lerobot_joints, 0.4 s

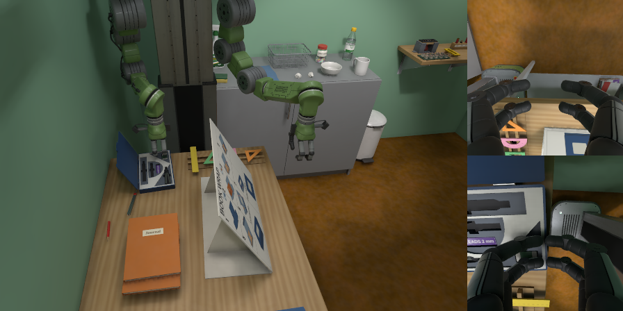R joints -16 -53 53 103 134 128 -33, 281 -139 874, 1 0 -100, -100 -6 0, 2, tips 18 -10 131, 18 8 130, -18 9 131, -18 -10 131. L joints 27 -14 66 57 126 141 -82, 452 388 942, 0 -1 -100, 100 0 0, 42, tips 18 29 131, 18 -29 131, -18 -29 131, -18 29 130. Torso joints 778. Base. Camera 1358 -29 1703, -77 14 -63, 16 99 2
{"right_j1.pos": -16.4, "right_j2.pos": -53.1, "right_j3.pos": 52.8, "right_j4.pos": 102.9, "right_j5.pos": 134.1, "right_j6.pos": 128.0, "right_j7.pos": -32.9, "right_grip.pos": 2, "right_thumb_x.pos": 18.5, "right_thumb_y.pos": -10.0, "right_thumb_z.pos": 130.8, "right_index_x.pos": 18.4, "right_index_y.pos": 8.3, "right_index_z.pos": 130.5, "right_middle_x.pos": -18.4, "right_middle_y.pos": 8.6, "right_middle_z.pos": 130.6, "right_ring_x.pos": -18.4, "right_ring_y.pos": -10.0, "right_ring_z.pos": 130.8, "left_j1.pos": 27.4, "left_j2.pos": -13.6, "left_j3.pos": 66.1, "left_j4.pos": 56.8, "left_j5.pos": 126.0, "left_j6.pos": 140.6, "left_j7.pos": -81.7, "left_grip.pos": 33, "left_thumb_x.pos": 18.4, "left_thumb_y.pos": 29.3, "left_thumb_z.pos": 131.1, "left_index_x.pos": 18.4, "left_index_y.pos": -28.8, "left_index_z.pos": 130.8, "left_middle_x.pos": -18.4, "left_middle_y.pos": -28.7, "left_middle_z.pos": 130.8, "left_ring_x.pos": -18.4, "left_ring_y.pos": 29.2, "left_ring_z.pos": 130.4, "t1.pos": 778.3, "forward.pos": 0.0, "left.pos": 0.0, "turn_left.pos": 0.0}

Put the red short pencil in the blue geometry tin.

{"right_j1.pos": -16.3, "right_j2.pos": -53.2, "right_j3.pos": 52.6, "right_j4.pos": 103.4, "right_j5.pos": 133.7, "right_j6.pos": 128.7, "right_j7.pos": -33.2, "right_grip.pos": 0, "right_thumb_x.pos": 18.5, "right_thumb_y.pos": -1.1, "right_thumb_z.pos": 125.5, "right_index_x.pos": 18.4, "right_index_y.pos": -4.8, "right_index_z.pos": 122.4, "right_middle_x.pos": -18.4, "right_middle_y.pos": -5.4, "right_middle_z.pos": 121.6, "right_ring_x.pos": -18.4, "right_ring_y.pos": 6.0, "right_ring_z.pos": 119.8, "left_j1.pos": 27.4, "left_j2.pos": -13.6, "left_j3.pos": 66.5, "left_j4.pos": 56.5, "left_j5.pos": 125.7, "left_j6.pos": 141.0, "left_j7.pos": -82.0, "left_grip.pos": 34, "left_thumb_x.pos": 18.4, "left_thumb_y.pos": 29.3, "left_thumb_z.pos": 131.1, "left_index_x.pos": 18.4, "left_index_y.pos": -29.0, "left_index_z.pos": 130.9, "left_middle_x.pos": -18.4, "left_middle_y.pos": -28.9, "left_middle_z.pos": 130.9, "left_ring_x.pos": -18.4, "left_ring_y.pos": 28.9, "left_ring_z.pos": 131.1, "t1.pos": 776.1, "forward.pos": -0.1, "left.pos": -0.1, "turn_left.pos": 0.0}
